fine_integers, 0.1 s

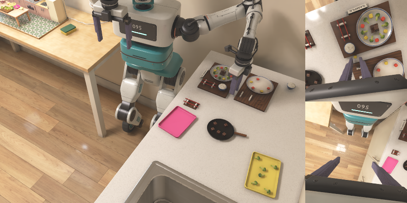R 373 4 278, 0 0 -100, 0 100 0, 128. L 193 524 32, 0 0 -100, -95 31 0, 25. Base. Camera 1239 559 991, -63 -27 -73, -40 92 0
37280,416,27779,32,31412,34,12800,19323,52446,3159,18474,-25389,27,2500,0,0,0

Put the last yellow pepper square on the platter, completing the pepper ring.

37277,416,27779,35,31414,32,12800,19403,52263,2459,19132,-24897,27,2100,22,-6,-1
